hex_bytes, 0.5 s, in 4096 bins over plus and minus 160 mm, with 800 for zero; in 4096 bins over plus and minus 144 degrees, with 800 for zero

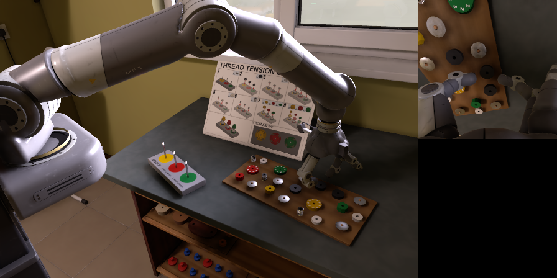R 281 610 735, -1 100 0, 87 1 49, 41, tips 0 -34 158, 30 124 157, 0 31 160, -30 123 158. Camera 1406, -5 51 86, 100 9 0

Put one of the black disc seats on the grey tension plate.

7F88058A7800800800BA7800800800800800800800800800800800800
